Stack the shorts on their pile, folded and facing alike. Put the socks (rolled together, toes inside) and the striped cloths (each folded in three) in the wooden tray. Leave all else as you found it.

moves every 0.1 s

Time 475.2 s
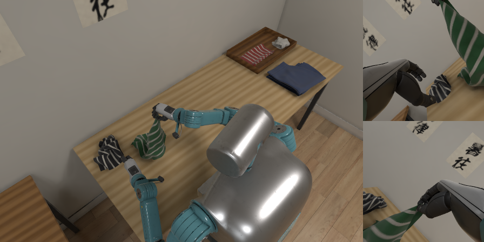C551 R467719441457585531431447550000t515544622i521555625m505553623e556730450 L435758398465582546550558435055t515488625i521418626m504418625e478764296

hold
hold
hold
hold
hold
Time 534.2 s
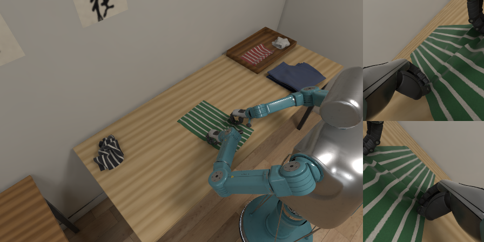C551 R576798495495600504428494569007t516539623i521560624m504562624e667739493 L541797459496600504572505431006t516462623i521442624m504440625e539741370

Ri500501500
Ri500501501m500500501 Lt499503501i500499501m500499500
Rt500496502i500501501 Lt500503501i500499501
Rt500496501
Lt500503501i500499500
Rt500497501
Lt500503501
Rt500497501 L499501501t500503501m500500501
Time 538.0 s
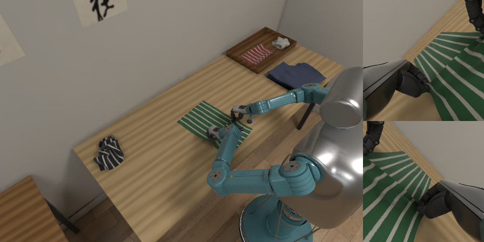C551 R575790496494600506427492568000t516542623i521554625m504557625e667735496 L540790460494600506571509430000t514457623i520444625m504446624e537739370

R499488501502501502500 L499487502502500502500
R498476502503501504500 L498476503503500503500
R498470503504501504500 L498470503504500504500
R497469504504502503500 L498469503504500504500e493489501
R497469504504502503500 L497469504504500504500e493488502
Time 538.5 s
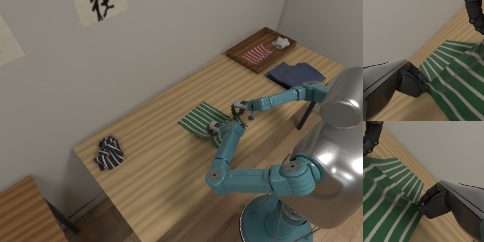C551 R574779498489599511429484569000t516542623i521554625m504557625e668732497 L539778462489599511570516430000t514457623i520444625m504446624e535736370

R497470503504501504500 L497470504504500504500e494489503
R496470505504501504500 L496471506503501503500
R495471507503500503500t502511496e498487506 L495471508503501503500
R494471508503499503500e498485507 L494471509503501503500
R495471509504499503500t501496503i500498501m500499502 L494470509504502503500
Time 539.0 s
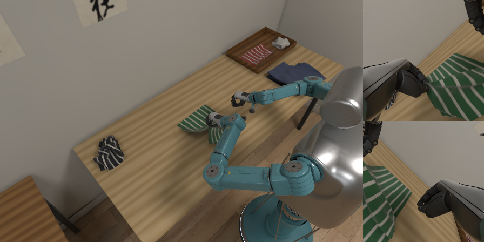C551 R572764500483597517431476568000t514546621i521553624m504553623e667726500 L536764465483597517568524431000t514457623i520444625m504446624e532730372

R495471508504500503500t501497503 L494471509504502503500
R495470508503500504500m500498501 L494470509504502504500
R495471508503499504500t501503499i499495498m500499500 L494471509503502504500
R496474508503499503500t501506498i499494498m500498499 L495473508503502503500
R497484505t501503499i499496499m500499500 L497484505
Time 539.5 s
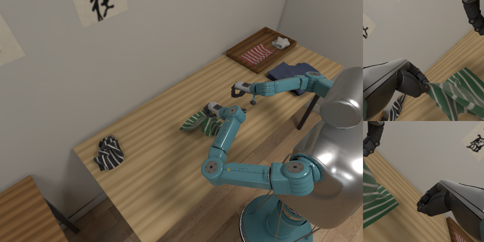C551 R569748505476594523432467565000t514543624i521552626m504552625e666721502 L533747470477594524564533430000t514457623i520444625m504446624e530725375

hold
hold
R500500500i500496498 L500500500
Rt501504499
hold
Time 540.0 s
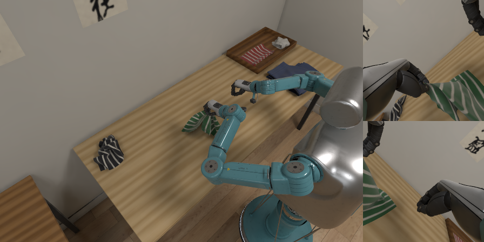C551 R568746506476594523432466565000t514543624i521552626m504552625e666720503 L532746471477594525563534430000t514457622i520444625m504446624e530724375

Rt501503499
hold
hold
Ri500497499
hold
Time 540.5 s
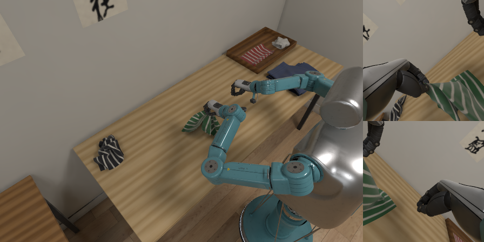C551 R568746506476594523432466565000t514543624i522552625m504552625e666720503 L532746471477594525563534430000t514457622i520444625m504446624e530724375

hold
hold
hold
hold
hold
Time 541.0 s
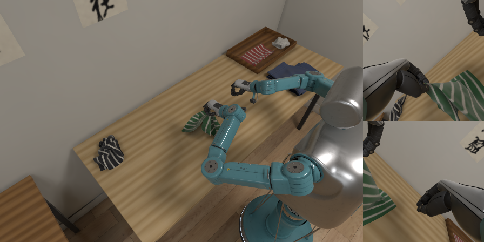C551 R568746506476594523432466565000t514543624i522552626m504552625e666720503 L532746471477594525563534430000t514457622i520444625m504446624e530724375

hold
hold
hold
hold
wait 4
R500509489497501501500 L495504490500503500500
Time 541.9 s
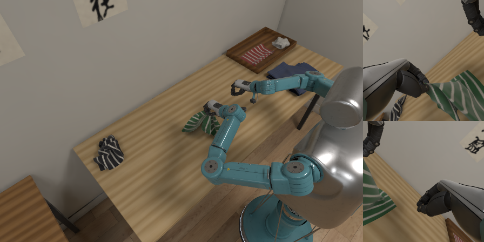C551 R568746506476594523432466565000t514543624i522552626m504552625e666720503 L532746471477594525563534430000t514457622i520444625m504446624e530724375

R501517478494502503500t501501499i499498499 L490508480500505500500
R501521472492502503500t500495500i500503500m500504500 L487509474500506500500
R501521473492502503500t500496500m500503500 L487509475500506500500
R501522474492503503500t500490500i500508500m500508500 L487509476500507500500
R500521474492503503500t501496500i500504500m500503500 L488510476500507500500
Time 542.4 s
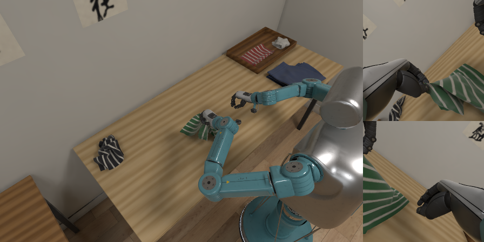C551 R569757491471595511437473573006t514536624i522557625m504557625e665729499 L526751458480594527554534423000t514457622i520444625m504446624e527724357

R497520476492503503500t501492500i499508500m500507500 L490510478500505500500
R495520478493504503500t501498500i499503500m500503500e494514490 L492510481500504499500
R494521481493505503500t500493500i499507500m500508500e493513489 L493510484500504499500
R493520480493504504500t500498500i500502500m500503500 L493511484500504500500
R493520480493504504500t500492500i500507500m500507500 L493510484500504500500
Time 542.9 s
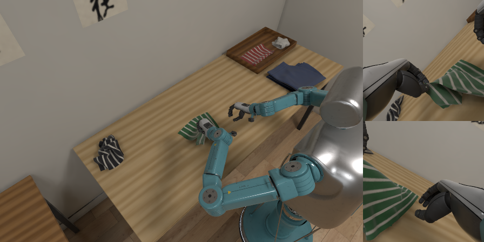C551 R566768479466594500444479580019t515530624i521564625m504564625e662737493 L522756448482594529548534419000t514457623i520444625m504446624e526722343

R493520480492504503500t500497500i500502500m500502500 L494510484500504500500
R493520480492505503500t500492500i500507500m500507500 L494510484500504500500
R494518481493504504500t500489500i500511500m500511500 L494510484500504500500
R496512488t500484500i500516500m500516500 L496506490
R499505496499501501500t500487500i500513500m500513500
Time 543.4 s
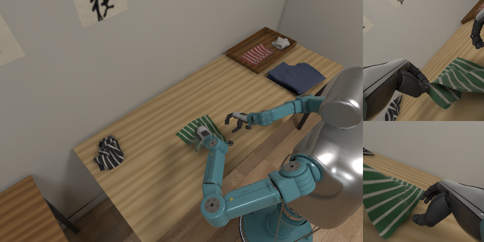C551 R563776470461592492450486585050t515515624i521580625m504580625e660745485 L520761441484594530543534417000t514457623i520444625m504446624e527720333

R500501500
hold
hold
hold
L500500500
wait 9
R508498507497502501500i500499500 L500492507501498500500
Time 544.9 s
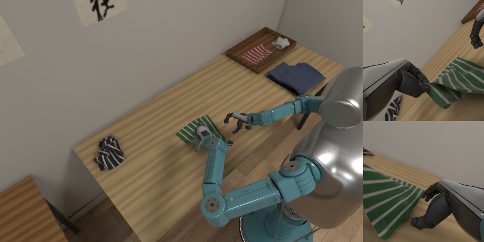C551 R563776471461592493450486586060t515509624i521584625m504584625e660745485 L520761441484594530543534417000t515457623i520444625m504446624e527720333

R517496513494503503500t500501500m500499500e521498511 L501483513501496500500e496498515
R521495516493504504500e527498513 L501479517501495501500
R521495516493504504500t500502500m501500500e527498510 L501479517501495501500
R521495516493504504500i500499500m500499500e528498508 L500480516501495501500
R521495516493504504500i500499500m500499500e528497508 L501479516501495501500
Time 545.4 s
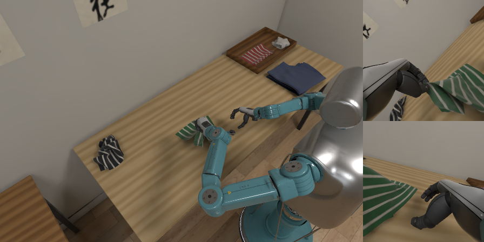C551 R573774478454588485457493590058t515511624i521583625m504584625e673744490 L519751449481593531550536421000t514457623i520444625m504446624e525720343

R521496516492504504500t500505500i500497500m500498500 L501479516501495501500
R520496515493505504500t500501500i500499500 L501479517501494501500
R517492513495509507500 L501477521501493501500
R513489510496512510500 L502476526502493501500
R511488510497514511500 L502475528502492502500
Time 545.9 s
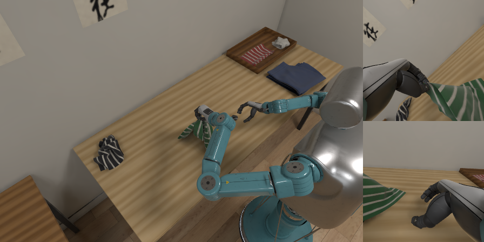C551 R582770485442580482470499595054t515513624i521582625m504582625e686744492 L520739460476592530558539428000t514457623i520444625m504446624e525719358

R511488509498514512500 L502474528502492502500
R511488509498514512500 L502474529502492502500
R511488508498514511500e510506493 L502475528502492502500e507487539
R507489505499513511500e505506493 L502477525501493502500
R503489503500511510500e501508492 L503479522501493502500
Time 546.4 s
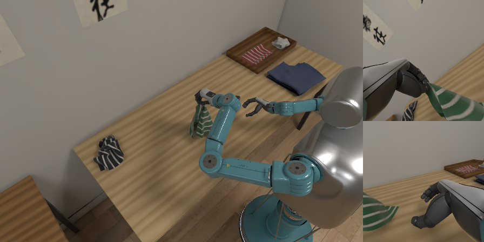C551 R586763490424565496495500600054t515512624i521582625m504582625e692748488 L520726474469591529566542438000t514457622i520444625m504446624e528714378

R500490501500509509500 L504480521501494501500
R500489501500509509500 L503480521502494501500
R501490501501510510500 L503480521502494502500
R501490501501509509500 L503482519501494502500
R500494501500505506500 L502488512
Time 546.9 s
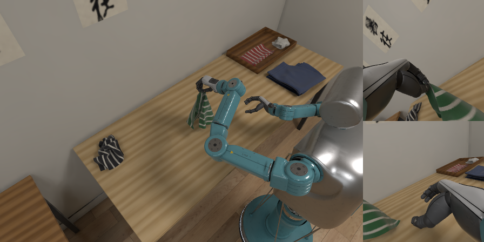C551 R586757491416553509510500599054t515512624i521582625m504582625e691753482 L522716484464589527571545446000t514457622i520444625m504446624e534708393

R500498501500502502500
L500500500
L500500500
hold
hold
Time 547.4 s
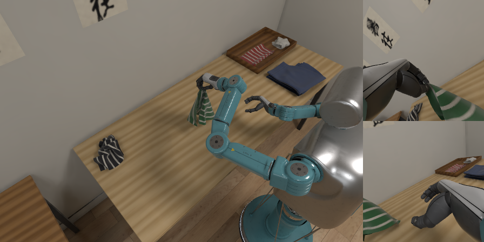C551 R586756492414550512514500599054t515512624i521582625m504582625e690754482 L522714486463589527572545447000t514457622i520444625m504446624e534708395

hold
hold
hold
hold
hold
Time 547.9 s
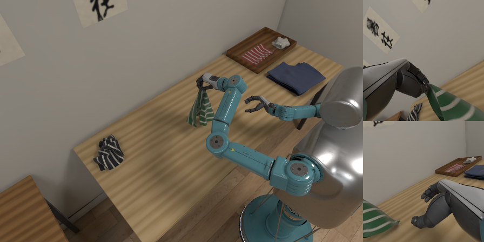C551 R586756492414550512513500599054t515512624i521582625m504582625e690754482 L522714486463589527572546447000t514457623i520444625m504446624e534708395

hold
hold
hold
hold
hold
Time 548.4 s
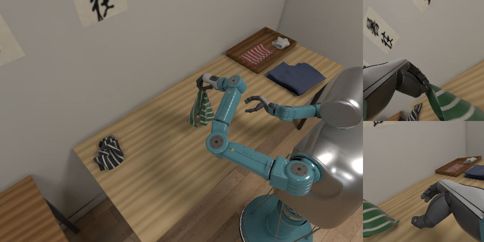C551 R586756492414550512513500599054t515512624i521582625m504582625e690754482 L522714486463589527572545447000t514457623i520444625m504446624e534708395

hold
hold
hold
hold
hold
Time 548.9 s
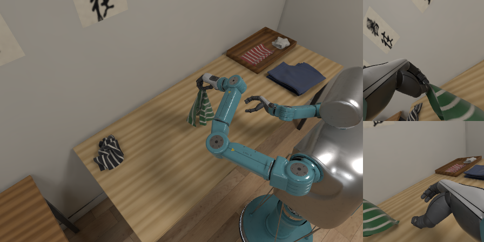C551 R586756492414550512513500599054t515512624i521582625m504582625e690754482 L522714486463589527572545447000t514457623i520444625m504446624e534708394

hold
hold
hold
hold
hold
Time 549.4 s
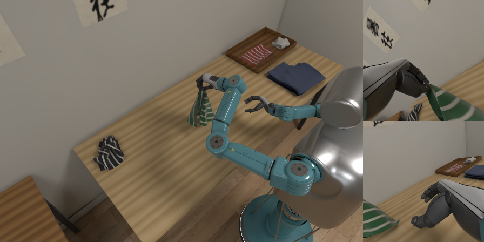C551 R586756492414550512513500599054t515512624i521582625m504582625e690754482 L522714486463589527572545447000t514457623i520444625m504446624e534708395

hold
hold
hold
hold
hold
